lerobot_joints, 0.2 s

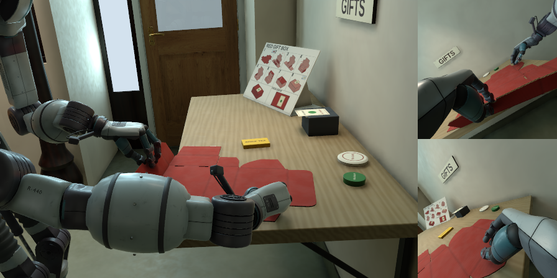R joints 41 25 -19 55 101 -61 -21, 772 -204 38, -17 84 -52, 97 24 7, 15, tips 21 40 154, 29 75 155, 6 76 155. L joints -1 18 -40 125 -42 -60 53, 469 11 58, 46 1 -89, -89 -1 -46, 0, tips 24 -47 153, 38 -62 154, 6 -68 154. Torso joints 552. Base. Camera 699 -1012 517, -4 93 -36, 100 2 -7
{"right_j1.pos": 41.4, "right_j2.pos": 25.2, "right_j3.pos": -18.6, "right_j4.pos": 54.7, "right_j5.pos": 100.7, "right_j6.pos": -60.7, "right_j7.pos": -21.1, "right_grip.pos": 12, "right_thumb_x.pos": 21.4, "right_thumb_y.pos": 40.3, "right_thumb_z.pos": 153.8, "right_index_x.pos": 29.5, "right_index_y.pos": 74.5, "right_index_z.pos": 154.9, "right_middle_x.pos": 6.1, "right_middle_y.pos": 76.4, "right_middle_z.pos": 154.7, "left_j1.pos": -0.9, "left_j2.pos": 17.6, "left_j3.pos": -40.4, "left_j4.pos": 124.9, "left_j5.pos": -42.3, "left_j6.pos": -59.8, "left_j7.pos": 52.7, "left_grip.pos": 0, "left_thumb_x.pos": 24.0, "left_thumb_y.pos": -47.0, "left_thumb_z.pos": 153.3, "left_index_x.pos": 38.1, "left_index_y.pos": -61.8, "left_index_z.pos": 153.7, "left_middle_x.pos": 5.9, "left_middle_y.pos": -67.7, "left_middle_z.pos": 154.3, "t1.pos": 552.0, "forward.pos": 0.0, "left.pos": 0.0, "turn_left.pos": 0.0}

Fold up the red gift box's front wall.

{"right_j1.pos": 42.3, "right_j2.pos": 23.4, "right_j3.pos": -16.5, "right_j4.pos": 49.8, "right_j5.pos": 102.6, "right_j6.pos": -59.2, "right_j7.pos": -18.0, "right_grip.pos": 0, "right_thumb_x.pos": 22.4, "right_thumb_y.pos": 52.3, "right_thumb_z.pos": 149.8, "right_index_x.pos": 29.5, "right_index_y.pos": 66.5, "right_index_z.pos": 151.9, "right_middle_x.pos": 6.1, "right_middle_y.pos": 72.4, "right_middle_z.pos": 152.7, "left_j1.pos": -0.9, "left_j2.pos": 17.6, "left_j3.pos": -40.4, "left_j4.pos": 124.8, "left_j5.pos": -42.3, "left_j6.pos": -59.8, "left_j7.pos": 52.7, "left_grip.pos": 0, "left_thumb_x.pos": 24.5, "left_thumb_y.pos": -75.4, "left_thumb_z.pos": 141.2, "left_index_x.pos": 29.1, "left_index_y.pos": -46.1, "left_index_z.pos": 146.1, "left_middle_x.pos": 6.6, "left_middle_y.pos": -59.2, "left_middle_z.pos": 150.1, "t1.pos": 552.0, "forward.pos": -0.1, "left.pos": 0.0, "turn_left.pos": 0.0}
